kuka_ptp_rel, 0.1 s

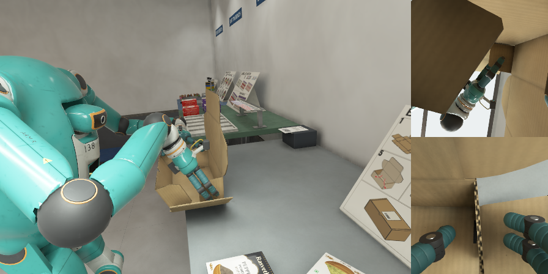R joints 53 47 -50 121 -145 91 -23, 476 -142 858, 50 2 -86, 5 -100 1, 48, tips 0 -33 146, 12 32 146, -12 32 147. L joints 27 44 -18 93 -59 69 15, 420 119 895, -2 -98 -22, 100 0 -9, 126, tips 0 75 146, 12 -74 147, -12 -74 147. Torso joints 472. Base. Camera 402 -735 1197, 12 95 -29, 98 -16 -9

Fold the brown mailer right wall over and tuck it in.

R: PTP_REL {A1 0.20, A2 0.31, A3 -0.23, A4 0.57, A5 0.53, A6 0.33, A7 0.51}
L: PTP_REL {A1 -0.12, A2 -0.19, A3 -0.18, A4 -0.39, A5 -0.03, A6 0.10, A7 -0.21}
SET_torso({t1 1.2})
